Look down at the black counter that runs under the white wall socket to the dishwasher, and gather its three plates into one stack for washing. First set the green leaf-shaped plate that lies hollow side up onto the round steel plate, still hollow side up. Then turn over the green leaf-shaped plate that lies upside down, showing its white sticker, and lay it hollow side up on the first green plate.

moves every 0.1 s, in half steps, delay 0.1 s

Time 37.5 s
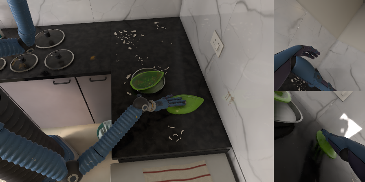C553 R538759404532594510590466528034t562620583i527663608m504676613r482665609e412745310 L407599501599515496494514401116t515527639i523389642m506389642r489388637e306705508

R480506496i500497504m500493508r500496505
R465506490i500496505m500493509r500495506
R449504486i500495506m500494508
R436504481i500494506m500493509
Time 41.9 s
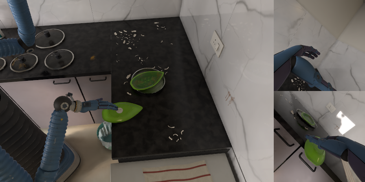C553 R440742392530595507593469521078t576532635i524621640m506630641r487634632e366764285 L407599501599515496494514401116t515527639i523389642m506389642r489388637e306705508

Rt446444505r502483506
Rt471478497m500492501r501488503
Rt488491496
hold
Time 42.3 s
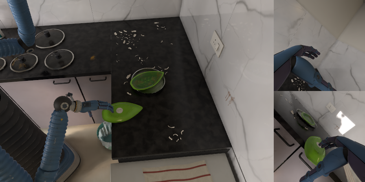C553 R440741392530595507593469521116t518476640i523611642m506611642r489613637e366764285 L407599501599515496494514401116t515527639i523389642m506389642r489388637e306705508

hold
Rt499500500
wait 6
R495496512494498495500t500512503i500497500m500498500r500497500
R490494521489494491500t500520503i500493501m500494500r500494500
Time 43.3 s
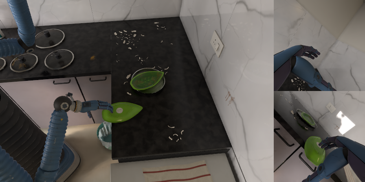C553 R440742392531595507593469521116t515475639i523611642m506611642r489612637e367764285 L407599501599515496494514401116t515527639i523389642m506389642r489388637e306705508

R487492523483492488500i500491501m500491500r500491500
R485492523480490484500t499509500i500490500m500490500r500490500
R482492522472486479500t499507501i500490500m500490500r500490500e545478493
R480490520466482476500i500490500m500489500r500490500e554470488
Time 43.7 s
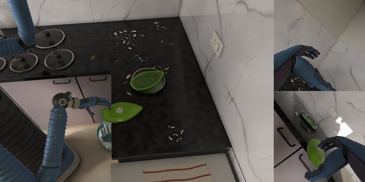C553 R438741396540591496587463532090t515495642i523599642m506600642r489600637e374761286 L407600501599515496494514401116t515527639i523389642m506389642r489388637e306705508

R480490518461478472500i500490500m500489500r500490500e556464486
R478492514455478467500i500490500m500489500r500489500e556462482
R477492510454476465500i500489500m500490500r500489500e555456476
R477492504453476467500t501503498i500489500m500490500r500489500e551454471
